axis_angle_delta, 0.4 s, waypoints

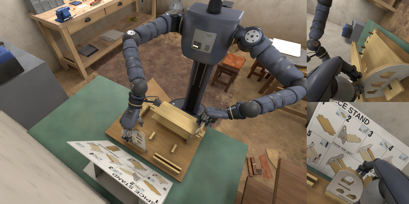R 728 -70 1001, 1 11 -99, 100 -3 1, 77, tips 15 0 125, 23 92 126, 6 92 125, -10 41 66, -22 39 59. L 514 182 983, 48 -26 -84, 6 96 -26, 2, tips 14 -39 124, 24 -56 125, 7 -56 125, -10 -42 57, -21 -38 54. Base. Camera 980 189 1653, -54 -33 -77, -51 86 -1

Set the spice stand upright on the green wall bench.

right position: 0.1 0.0 0.0; gripper: 6.6; thumb: 0.0 0.5 -0.1; index: 0.0 -0.7 0.0; middle: 0.0 -0.8 0.0; ring: 0.0 0.0 0.0; little: 0.0 0.0 0.0
left position: 0.0 0.1 -0.4; rotation: 0.49 0.84 -0.22 0.4; gripper: 0.0; thumb: 0.6 -3.8 -2.2; index: -0.5 2.0 -1.0; middle: -0.2 1.8 -1.0; ring: 0.0 0.0 -0.1; little: 0.1 0.0 0.0
base: 0.0 0.0 0.0
